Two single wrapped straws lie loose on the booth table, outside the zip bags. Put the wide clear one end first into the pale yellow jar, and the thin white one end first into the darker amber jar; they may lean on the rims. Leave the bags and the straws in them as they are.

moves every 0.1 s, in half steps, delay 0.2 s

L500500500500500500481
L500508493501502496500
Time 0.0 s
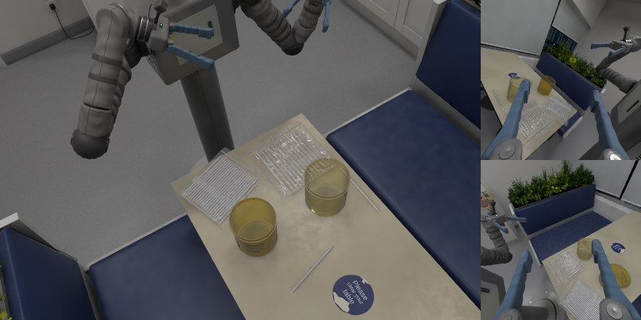C555 R459694481587550501505494400124e370720430 L528728541460507408411474537124e520800601

L500520481502506487462
L501536465502510475500
L503552452501514465460
L504562443501518458474
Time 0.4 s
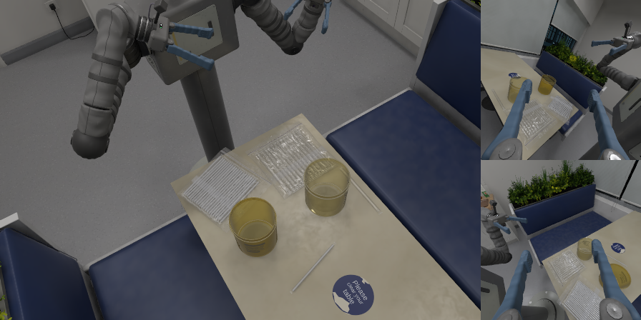C555 R459694481587550501505494400124e370720430 L528730539458510410410479539092e520800603

L506566439504520454470
L506568439505520453500e526478529
L508568441505520453478
L508568441504520454500
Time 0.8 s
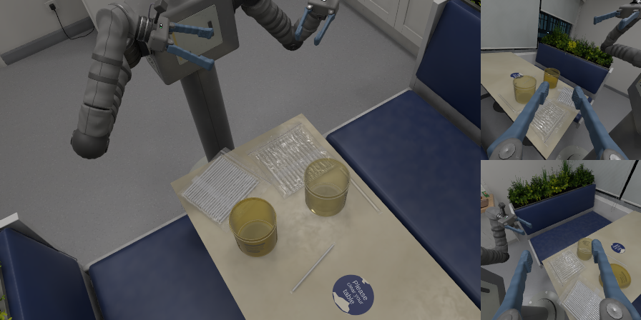C555 R459694481587550501505494400124e370720430 L529741529453522415413500549047e522797608

L510568442504520454500
L510566442504520454500
L511566443505520453500
L513566444505522453500e551464502
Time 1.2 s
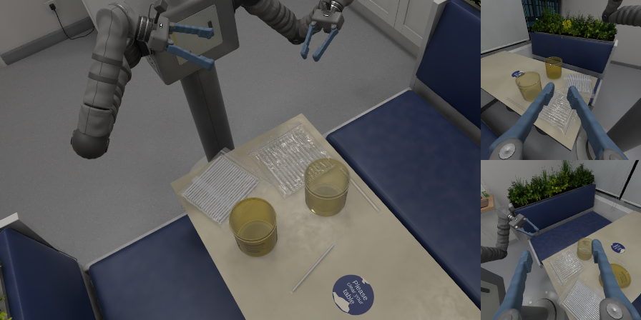C555 R459694481587550501505494400124e370720430 L530752519450536421422520559028e529793612

L513566444505522453500
L515564445505522456500
L515564445505522456500
L515564448505522456500
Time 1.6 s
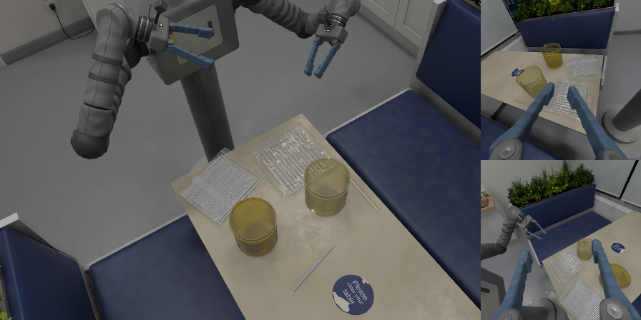C555 R459694481587550501505494400124e370720430 L532761511451549428435535568028e535788612

L517564449505522456500
L517562449505524456500e546464473
L519562450505524456500
L519562450505524456500
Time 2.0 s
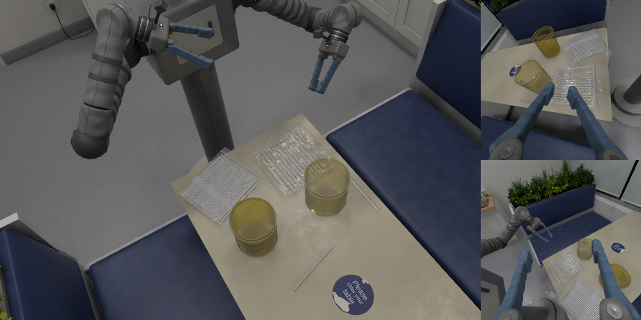C555 R459694481587550501505494400124e370720430 L534773501457564437458548577028e546779609

L520560451504524457500
L520560451502524456500
L519560453504526457500
L521558454504526457500e524480453
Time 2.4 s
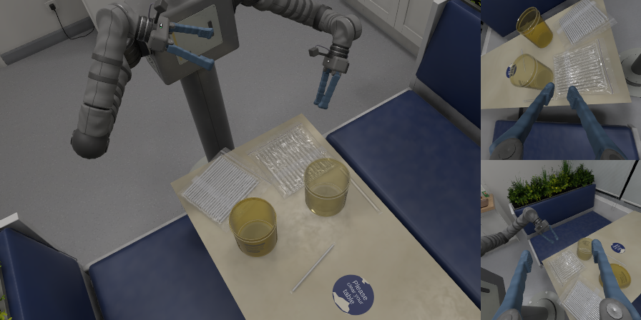C555 R459694481587550501505494400124e370720430 L537783493466576444482553583028e552774603

L521558454504526457500e519484450
L521558454504526457500e516488451
L521556457504528457500e513488451
L521556457504528457500
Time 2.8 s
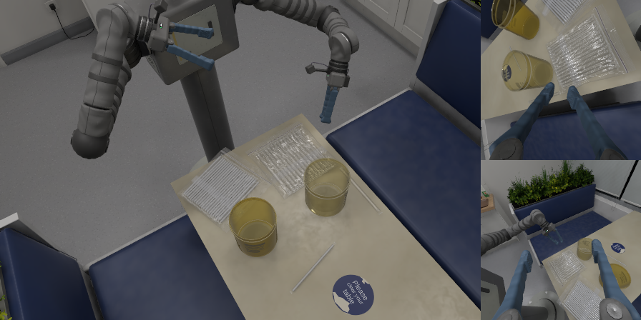C555 R459694481587550501505494400124e370720430 L541793485477584451508552585028e556771595

L523554458502528456500
L523554458501528458500e510486459
L523552458501528458500e515474462
L523552458503528459500e520466463
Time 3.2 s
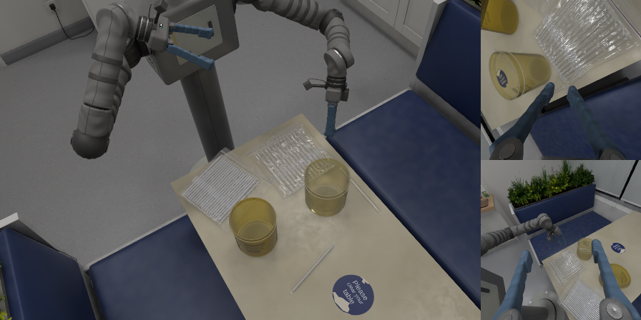C555 R459694481587550501505494400124e370720430 L544802478490589455533545583028e558769587

L522550459503528459500e517468463
L524550460500530460500e516470465
L523548462500530460500e510478466
L524548463500530460500e509478468
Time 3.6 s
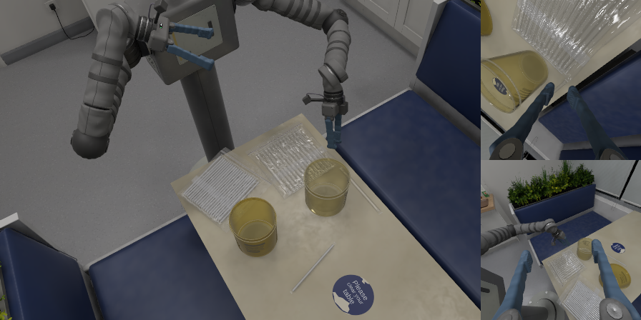C555 R459694481587550501505494400124e370720430 L548810471504590457555534576028e560764581

L523546462500530460500e506482468
L521546464498532460500e507480471
L521544464498532460500e507478471
L520542465495530463500e515460467
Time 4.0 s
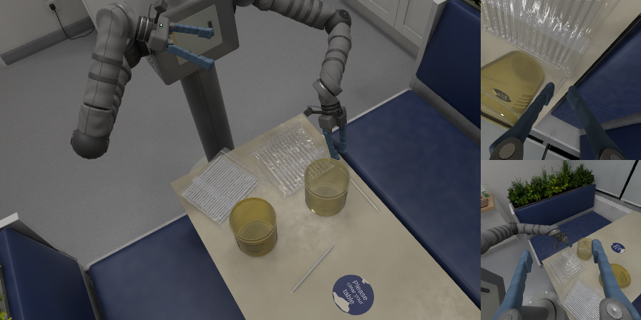C555 R459694481587550501505494400124e370720430 L552818465517588455574519565028e562761575

L519540464496526466500e520438458
L520538470498522474500e521434454
L520536473498516482500e514444454
L515528481499510487500e506462466
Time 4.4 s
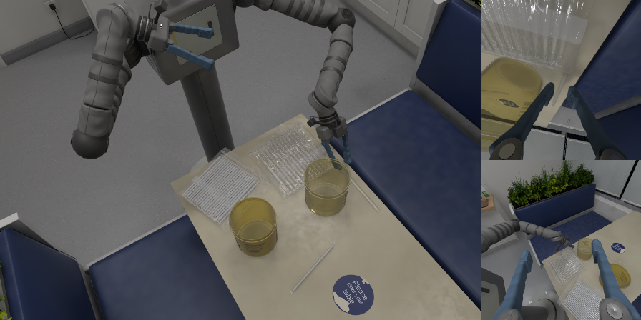C555 R459694481587550501505494400124e370720430 L555825459526583450585504552028e564753569

L508516488
L503508495
hold
hold
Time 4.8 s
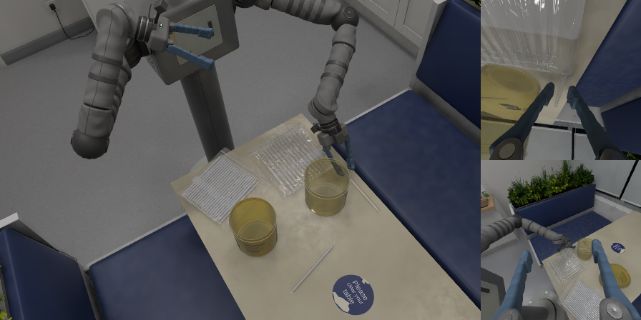C555 R459694481587550501505494400124e370720430 L557828457529581448588500548028e565748564

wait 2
L500504500
L499510497
L499514497
L499516497501500503500
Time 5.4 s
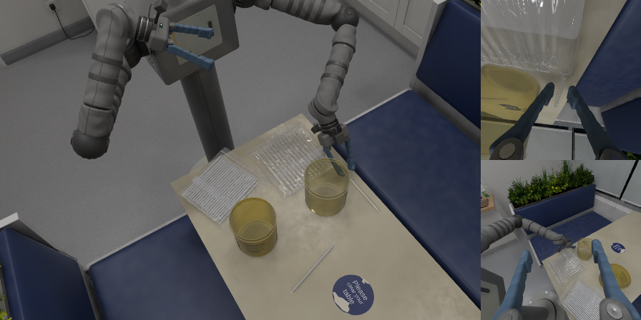C555 R459694481587550501505494400124e370720430 L557829457529581448588500548028e565748564

L501516498
L501514498
L501514498
L498514499e498496492
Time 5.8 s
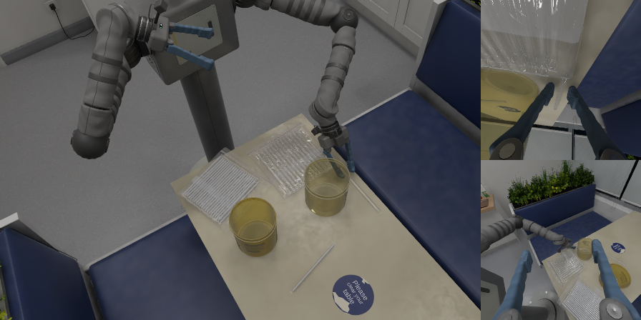C555 R459694481587550501505494400124e370720430 L557832456528581449588501548028e564749564

L500516500e499494490
L500500500e500500500
hold
hold
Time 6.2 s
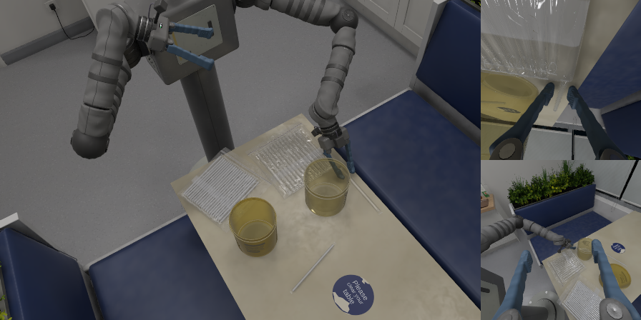C555 R459694481587550501505494400124e370720430 L557833456528581449588500548028e564749563

hold
hold
hold
L500502500
L500504500500500500482
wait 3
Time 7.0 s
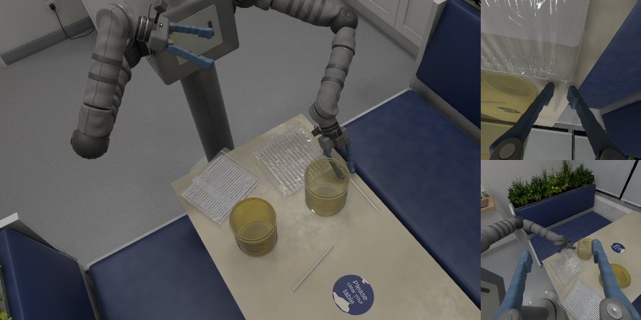C555 R459694481587550501505494400124e369720430 L557833456528581449588501548028e564750563

hold
hold
hold
L500502500500500500497
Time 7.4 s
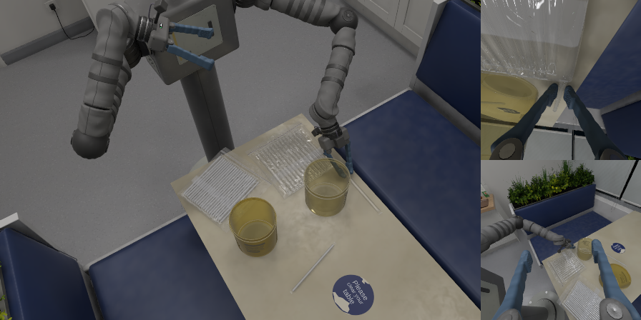C555 R459694481587550501505494400124e369720430 L557833456528581449588500548013e564750563

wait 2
L502490504496500502500
L504478508493498507500
L508458513486494515500
L511446517480490523500
L512438515474488528500
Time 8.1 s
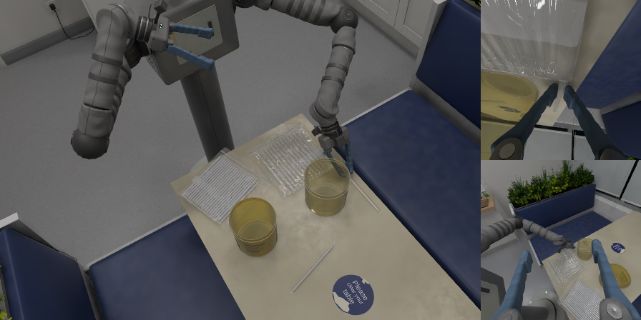C555 R459694481587550501505494400124e370720430 L557831457526581447587504549013e565749567

L512436515471488533500
L509436511470488538500
L509434508472488539500
L506436506471490541500
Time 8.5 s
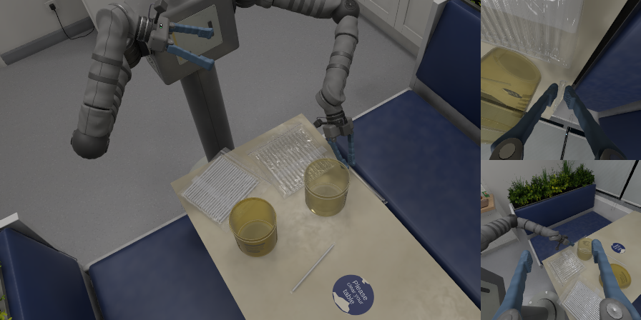C555 R459694481587550501505494400124e369721430 L559821459518576437582524552013e568747579

L505436503473490542500
L504438501474490543500
L503438495476490544500
L502440494476490544500
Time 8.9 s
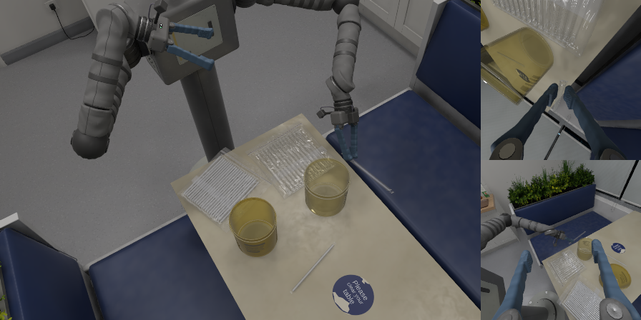C555 R459694481587550501505494400124e369721430 L560812460507569428572547552013e569745587

L499442490478492545500e503478524
L497444486479492546500
L497444483481492547500
L496446481483492548500
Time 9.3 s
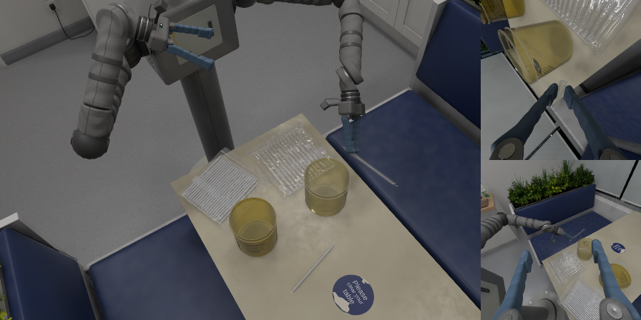C555 R459694481587550501505494400124e370720430 L560801459493558419552572547013e569741593

L494446477485492548500
L490448472487492549500
L486450470487494549500
L484454466489494550500
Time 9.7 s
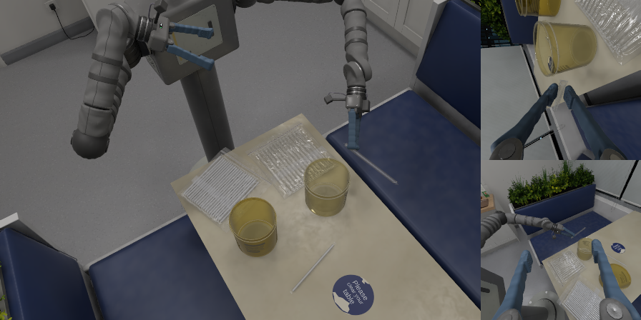C555 R459694481587550501505494400124e370720430 L559793456483547413528586542013e569741593

L483456465490494551500
L479458460493492551500
L478460457495492552500
L476464453498492551500
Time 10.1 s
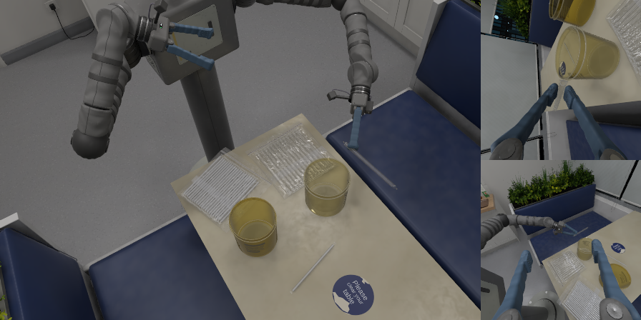C555 R459694481587550501505494400124e369720430 L557785451475536410501593537013e568747591

L475468450498492551500
L470472447500492550500
L467476445501490549500
L466478442504488548500
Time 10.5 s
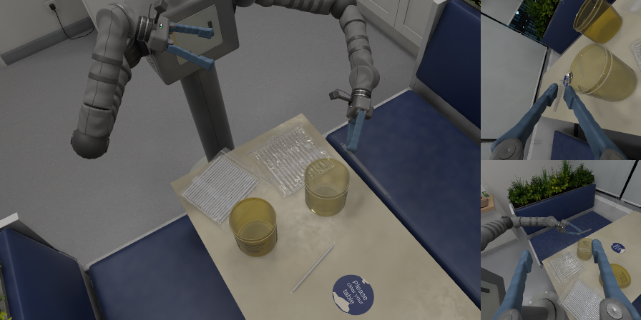C555 R459694481587550501505494400124e369720430 L553779443470527409473590535013e566752584

L465480441504488548500
L462484437506488549500
L462488434507486548500
L457492434510484547500
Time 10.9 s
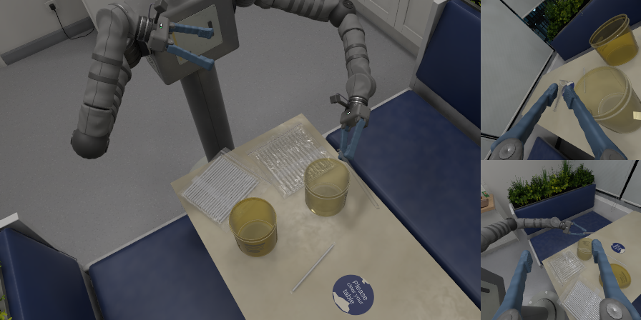C555 R459694481587550501505494400124e370720430 L547776433469520407447578534013e565754576

L456496433511484545500
L454500432512482547500
L454504429514482545500
L452506428515480543500
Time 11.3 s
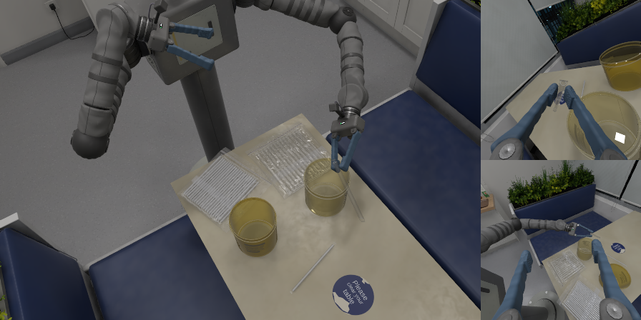C555 R459694481587550501505494400124e370720430 L540775422472517406426559533013e564752565

L450510427516478542500
L447514427516476542500e482438404
L447520427519474541500e471444402
L447524427520472539500
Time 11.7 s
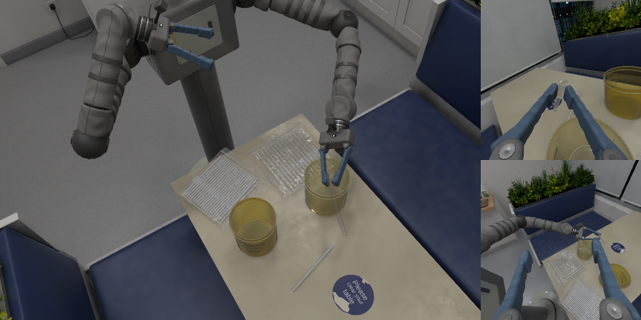C555 R459694481587550501505494400124e370720430 L532775410477518404411535528013e562744551

L445526428521470538500
L440528427520470535500
L439530429521470533500
L443532434519470529500
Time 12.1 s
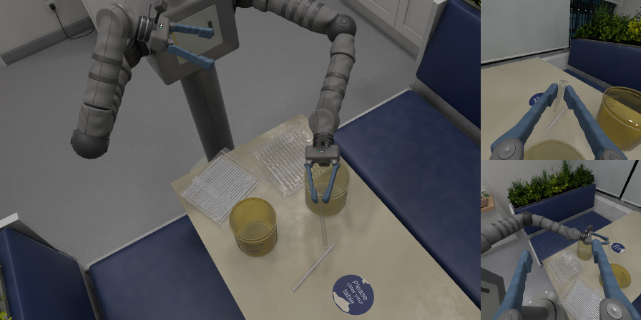C555 R459694481587550501505494400124e370720430 L523779398487524404402512516013e555737535

L449530440517472525500
L455526451514478519500
L463520461512484515500
L478514476
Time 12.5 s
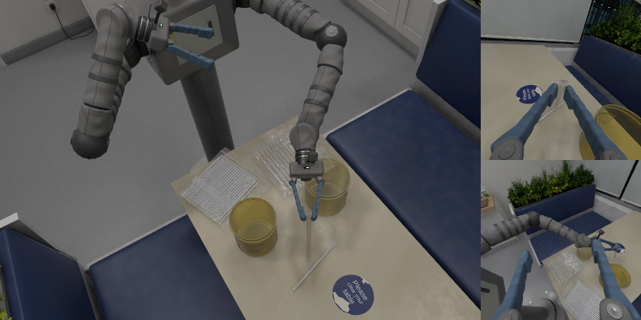C555 R459694481587550501505494400124e370720430 L514784387498532405400494500013e544734521

L487506487504494505500
hold
L498500499
hold
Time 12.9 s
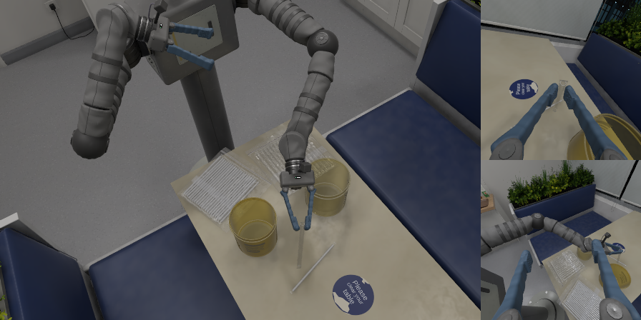C555 R459694481587550501505494400124e370720430 L510786383501536407401489494013e539733516

hold
L502506497
L505514492
L513520484503500499500
L517520478
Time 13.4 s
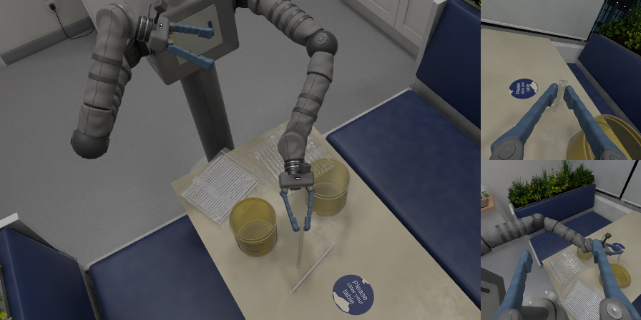C555 R459694481587550501505494400124e369720430 L510787383502536407401489494013e539734516

L523516472
L529510467502500501500
L538504460503500502500
L546500456
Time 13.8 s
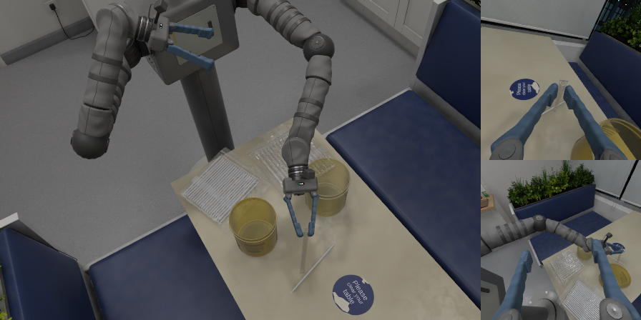C555 R459694481587550501505494400124e370720430 L514790379502537407401489494013e535735514

L553498456504500501500
L556498458
L555498464
L548496471502500501500
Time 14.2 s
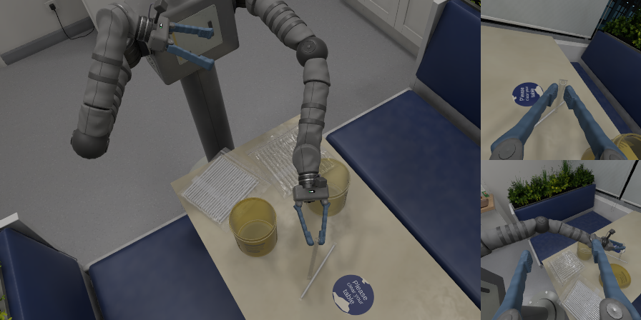C555 R459694481587550501505494400124e370720430 L522790372501539408401489494010e529733509

L534486484
L520482494
hold
hold
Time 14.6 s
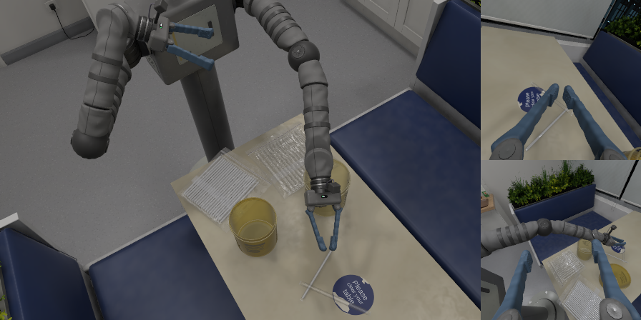C555 R459694481587550501505494400124e370720430 L528789368501540408401488494010e524732506

hold
L500500500
hold
hold
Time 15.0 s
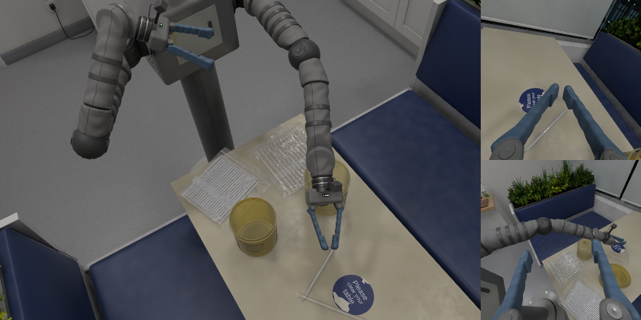C555 R459694481587550501505494400124e369720430 L529788368501540408401488494010e524731506

hold
L481486514508502498526
L467476528516502498500
L461472537521500497500
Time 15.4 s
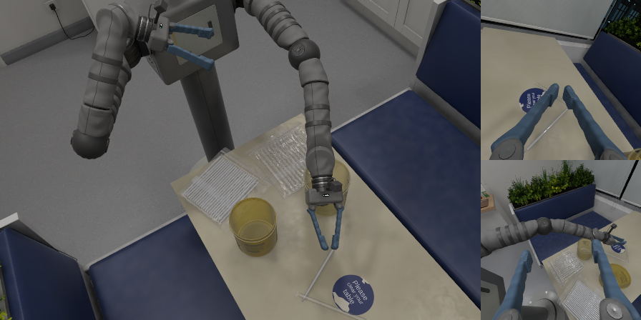C555 R459694481587550501505494400124e369720430 L528788368501540408401488494010e524731506

L468482538521498497500
L470488535521498497500
L469490532520500499500e463414490
L469488532518500498500e467426495
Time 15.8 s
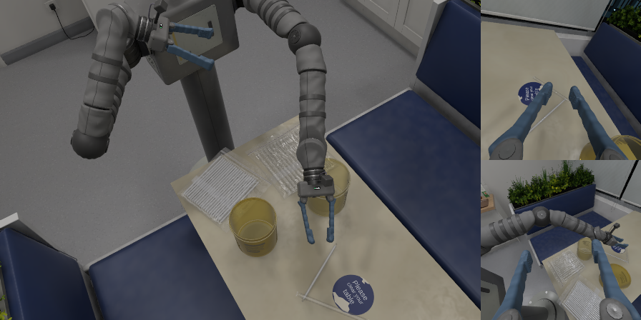C555 R459694481587550501505494400124e370720430 L521784374501550413401490493036e523712504

L464490534521500497500e472434499
L455492540524500497500e471436500
L443496546526500498500e474442502
L434500553528500497500e487454506
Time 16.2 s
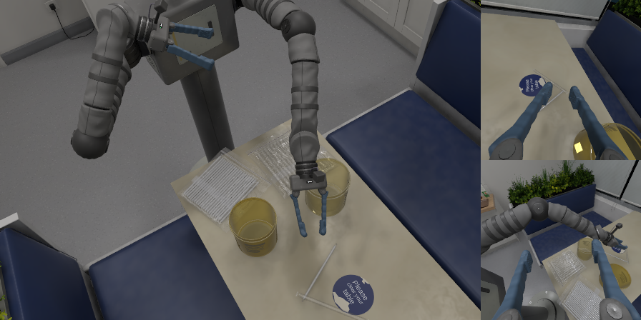C555 R459694481587550501505494400124e370720430 L516782379502559419401493492036e519701504

L422512564535500497500e504476508
L409520572543502497500e514498507
L408530574544502495500e515520503
L418534566538502496500e509532497
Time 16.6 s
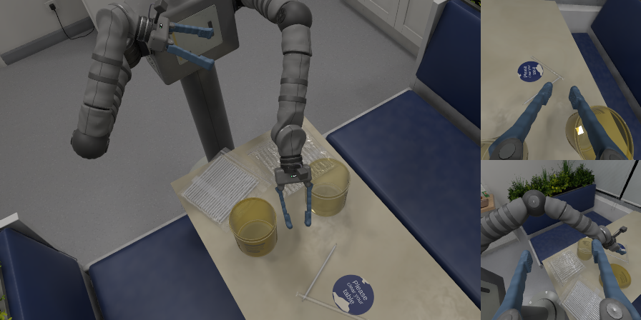C555 R459694481587550501505494400124e369720430 L504783388504572431400496491036e518696505

L439534553528502497500e508536496
L459532537e505526496
L475522524e504516498
hold
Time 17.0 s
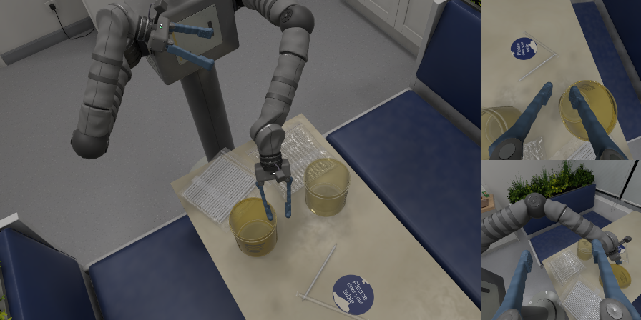C555 R459694481587550501505494400124e369720430 L493788398505583445400500492036e519700504

hold
hold
hold
L500516500
L500532500
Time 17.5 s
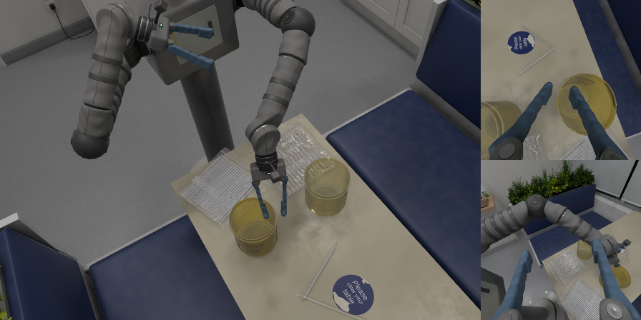C555 R459694481587550501505494400124e369720430 L491790399505584446400500492036e520701504

L500548500
L500554500e506550494
L501552498
L501546498
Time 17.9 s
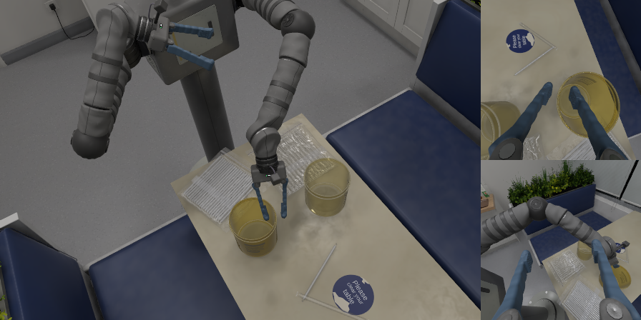C555 R459694481587550501505494400124e369720430 L491795399505584446400500492036e520705504

L501536498
L500526500
hold
hold
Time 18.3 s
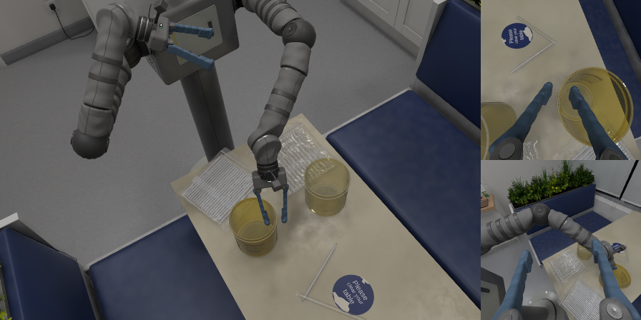C555 R459694481587550501505494400124e369720430 L491802399504584446400500492036e520711503

L500502500
L500502500502500501472
hold
L500500500
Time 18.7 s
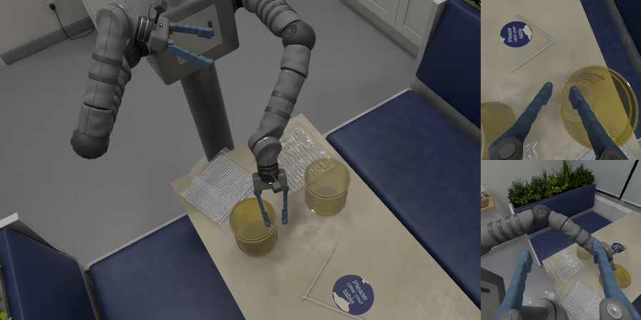C555 R459694481587550501505494400124e369720430 L491803399505584446400500492036e520712503

hold
hold
hold
hold
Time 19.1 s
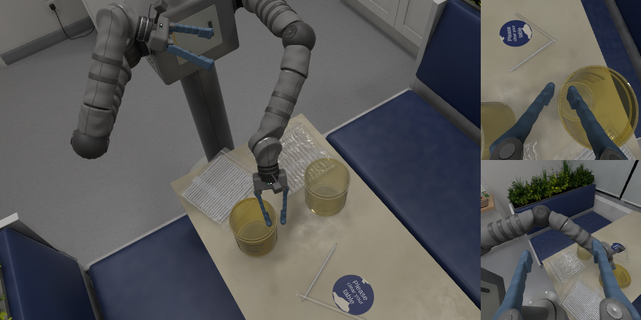C555 R459694481587550501505494400124e369720430 L491803399504584446400500492007e520712503

hold
L500500500500498500497
hold
hold
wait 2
